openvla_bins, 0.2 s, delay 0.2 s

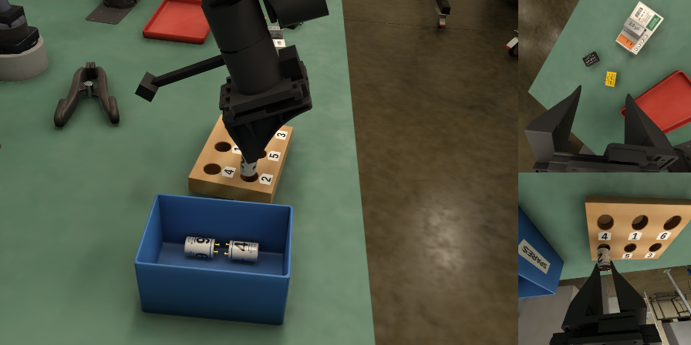R -12 -28 673, 32 72 62, -1 -65 76, 20. L -8 -394 1043, 27 78 57, -88 44 -19, 75. Camera 485, 5 -76 -65

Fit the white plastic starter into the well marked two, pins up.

128 129 129 128 126 127 52 128 128 128 128 128 128 255
